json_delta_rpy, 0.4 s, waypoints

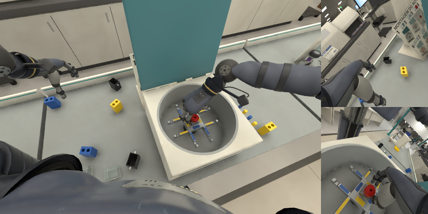R 401 -57 162, 0 0 -100, -67 74 0, 28, tips 5 25 123, 24 68 125, 5 68 125, -10 43 56, -22 41 51. L 380 422 277, 0 1 -100, -99 -15 0, 86, tips 15 4 125, 24 -97 125, 6 -97 126, -10 -40 66, -22 -39 60. Base. Camera 119 16 667, 51 11 -85, 21 -98 0

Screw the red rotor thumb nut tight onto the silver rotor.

{"right": {"position": {"x": -5.5, "y": -5.4, "z": -0.3}, "rotation": {"roll": 0.0, "pitch": 0.3, "yaw": 2.1}, "grip": 0.35, "thumb": {"thumb_x": 15.4, "thumb_y": -4.6, "thumb_z": 1.8}, "index": {"index_x": 0.0, "index_y": 0.2, "index_z": 0.0}, "middle": {"middle_x": 0.0, "middle_y": -0.4, "middle_z": -0.1}, "ring": {"ring_x": -0.1, "ring_y": 0.3, "ring_z": -0.2}, "little": {"little_x": 0.7, "little_y": -0.8, "little_z": 0.7}}, "left": {"position": {"x": -1.0, "y": -1.5, "z": 1.1}, "rotation": {"roll": 0.1, "pitch": -0.1, "yaw": 0.0}, "grip": 0.89, "thumb": {"thumb_x": 0.0, "thumb_y": 0.5, "thumb_z": 0.0}, "middle": {"middle_x": -0.1, "middle_y": -0.2, "middle_z": -0.1}, "little": {"little_x": 0.0, "little_y": -0.1, "little_z": -0.2}}, "base": {"forward": 0.0, "left": 0.0, "turn_left": -0.1}}
